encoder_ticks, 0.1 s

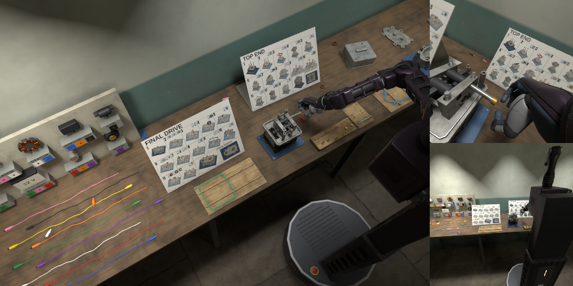R joints 71 33 -104 105 26 -53 104, 504 -5 156, 0 32 -95, 100 0 0, 9, tips 14 24 90, 15 55 91, 5 37 62, -9 34 55, -18 33 50. Torso joints 796. Base. Camera -44 699 1407, 44 -20 -88, -49 -87 -5
2860,2418,867,3238,2347,1441,3230,9,14,24,90,15,55,91,5,37,62,-9,34,55,-18,33,50,796,0,0,2048

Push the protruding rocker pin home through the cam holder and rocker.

2851,2416,872,3258,2336,1425,3246,9,14,24,90,15,55,92,5,37,62,-9,34,54,-18,33,49,796,0,0,2048
